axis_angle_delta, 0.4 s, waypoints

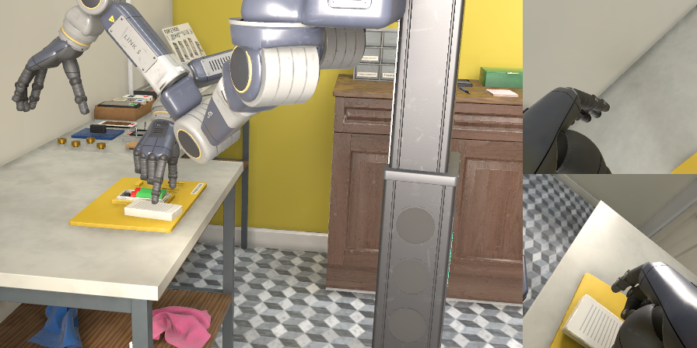R 397 -105 61, 0 -1 -100, -7 100 -1, 60, tips 15 -4 124, 15 98 126, 7 43 74, -10 40 66, -21 39 59. L 571 -5 238, 0 0 -100, -100 0 0, 96, tips 15 12 123, 21 -106 124, 4 -106 125, -13 -107 122, -28 -104 102. Base. Camera -172 1125 489, 27 -92 -28, -96 -29 2

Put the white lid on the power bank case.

right position: -0.2 0.4 -0.6; rotation: 0.01 0.02 -1.00 4.0; gripper: 6.0; thumb: 0.0 0.0 0.0; index: 0.0 0.1 0.0; middle: 0.0 0.0 0.0; ring: 0.0 0.0 0.0; little: 0.0 0.0 0.0
left position: 0.1 0.0 0.0
base: 0.0 0.0 0.0
